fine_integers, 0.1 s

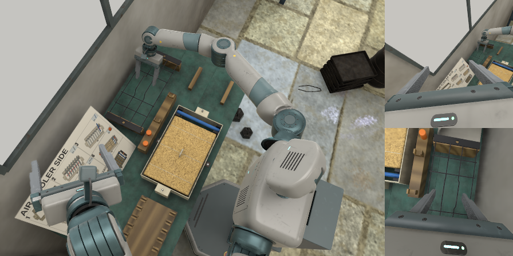R 740 -394 129, 1 36 -93, 100 -3 -1, 84. L 577 198 818, 66 -44 -61, -69 -68 -25, 128. Base. Camera 308 267 1460, 8 -36 -93, -92 -39 7
73987,-39442,12851,-20554,-19864,-3758,8426,57650,19774,81756,24450,-11910,13169,12800,0,0,0

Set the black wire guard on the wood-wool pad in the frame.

74675,-39950,12850,-20652,-19930,-3731,8426,57580,19793,81781,24431,-11898,13172,12800,-4,3,3
